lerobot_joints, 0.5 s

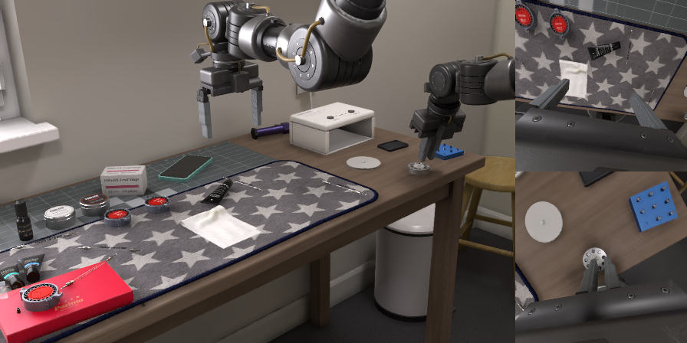R joints -1 -1 -12 85 24 -64 5, 463 -235 44, 33 -10 -94, -28 -96 0, 13. L joints 30 -2 -5 70 2 -100 3, 594 218 183, 0 0 -100, 0 -100 0, 110. Torso joints 945. Camera -391 874 546, 75 -55 -37, -60 -80 -4
{"right_j1.pos": -0.6, "right_j2.pos": -0.7, "right_j3.pos": -12.3, "right_j4.pos": 84.5, "right_j5.pos": 24.0, "right_j6.pos": -64.4, "right_j7.pos": 4.9, "right_grip.pos": 12, "left_j1.pos": 29.9, "left_j2.pos": -2.2, "left_j3.pos": -4.7, "left_j4.pos": 70.0, "left_j5.pos": 2.5, "left_j6.pos": -99.9, "left_j7.pos": 2.8, "left_grip.pos": 100, "t1.pos": 945.0}

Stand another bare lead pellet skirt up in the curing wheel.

{"right_j1.pos": 5.8, "right_j2.pos": 0.8, "right_j3.pos": 4.2, "right_j4.pos": 77.5, "right_j5.pos": 11.2, "right_j6.pos": -63.5, "right_j7.pos": 4.9, "right_grip.pos": 12, "left_j1.pos": 29.8, "left_j2.pos": -2.2, "left_j3.pos": -4.7, "left_j4.pos": 70.1, "left_j5.pos": 2.5, "left_j6.pos": -100.0, "left_j7.pos": 2.8, "left_grip.pos": 100, "t1.pos": 945.0}
